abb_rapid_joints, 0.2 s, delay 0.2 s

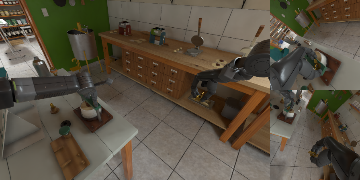R joints 66 71 -41 119 81 -82 22, 420 -297 345, 0 0 -100, 93 37 0, 14, tips 15 30 124, 25 59 125, 7 60 125, -10 43 56, -22 42 51. L joints 99 28 -115 83 62 -60 82, 607 161 185, 0 0 -100, -97 -24 0, 47, tips 19 -17 124, 24 -79 125, 6 -80 125, -10 -41 66, -21 -39 60. Torso joints 360. Base. Camera 81 -11 665, 78 -8 -62, -10 -99 0
T_ROB_R: MoveAbsJ [65.6,71.2,-40.6,119.5,81.1,-82.0,22.3], vmax, fine, tool0;
T_ROB_R: g_MoveTo 14.1;
T_ROB_R: Set_thumb [15.1,30.3,124.3];
T_ROB_R: Set_index [24.5,58.7,125.3];
T_ROB_R: Set_middle [6.6,60.1,124.9];
T_ROB_R: Set_ring [-9.9,43.1,55.7];
T_ROB_R: Set_little [-21.9,41.9,50.7];
T_ROB_L: MoveAbsJ [99.1,28.4,-115.0,83.2,61.6,-59.7,82.0], vmax, fine, tool0;
T_ROB_L: g_MoveTo 47.1;
T_ROB_L: Set_thumb [18.9,-17.4,124.2];
T_ROB_L: Set_index [24.0,-79.5,125.4];
T_ROB_L: Set_middle [6.3,-79.6,125.3];
T_ROB_L: Set_ring [-9.8,-40.5,65.7];
T_ROB_L: Set_little [-21.0,-39.1,59.6];
Set_torso [360.1];
Set_base [0.0,0.0,0.0];

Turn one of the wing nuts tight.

T_ROB_R: MoveAbsJ [65.6,71.1,-40.7,119.3,81.1,-82.0,22.2], vmax, fine, tool0;
T_ROB_R: g_MoveTo 0.0;
T_ROB_R: Set_thumb [16.2,41.0,121.4];
T_ROB_R: Set_index [23.6,54.5,124.0];
T_ROB_R: Set_middle [5.8,54.3,122.2];
T_ROB_R: Set_ring [-10.0,43.4,55.5];
T_ROB_R: Set_little [-21.1,41.1,51.4];
T_ROB_L: MoveAbsJ [99.4,30.1,-115.8,82.2,62.4,-58.2,80.1], vmax, fine, tool0;
T_ROB_L: g_MoveTo 51.7;
T_ROB_L: Set_thumb [14.7,-12.6,124.3];
T_ROB_L: Set_little [-20.7,-39.1,59.7];
